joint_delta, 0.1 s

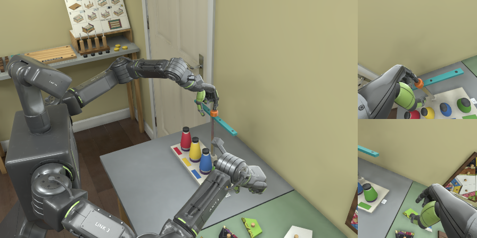R joints 79 51 -62 86 80 -68 30, 592 -237 195, -4 31 -95, 99 14 1, 19, tips 15 23 124, 15 70 125, 6 44 74, -10 40 66, -22 39 59. L joints 102 28 -80 86 63 -89 80, 599 105 279, 10 -17 -98, -94 -35 -4, 26, tips 15 -18 124, 15 -75 125, 6 -43 74, -10 -40 66, -21 -39 59. Torso joints 359. Base. Camera 196 -945 978, 22 81 -55, 96 -28 -3

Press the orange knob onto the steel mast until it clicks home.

R501498500496500499498499t500499500i500500500m500500500r500500500l500500500 L485497495491512502496499t500500500i500499501m500500500r500500499l500500500 B500500500
